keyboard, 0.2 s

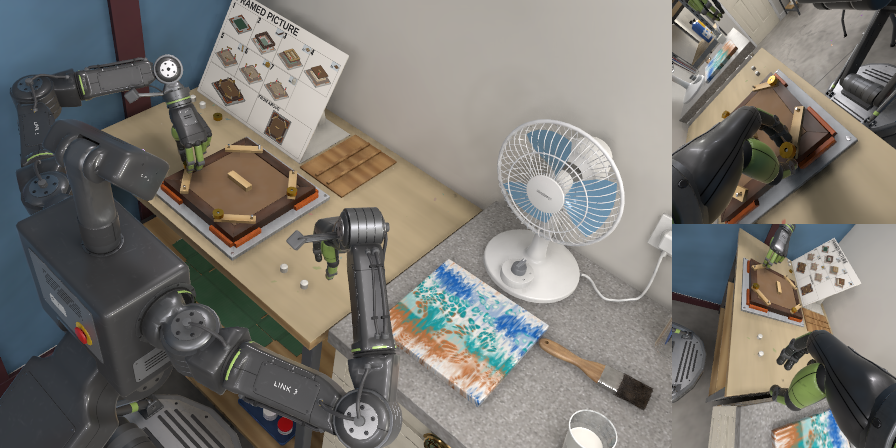R 63 994 904, 0 100 0, -28 0 96, 31, tips 15 24 124, 23 70 125, 6 70 125, -10 41 66, -21 39 59. L -264 1129 1333, -1 100 0, -59 -1 81, 26, tips 15 -27 124, 24 -68 125, 6 -67 125, -9 -40 58, -22 -40 53. Base. Camera 1191, 6 70 71, 100 -8 0

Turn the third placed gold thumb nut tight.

R> a1 L> a1 q24 ring -1 0 2 little 0 1 4
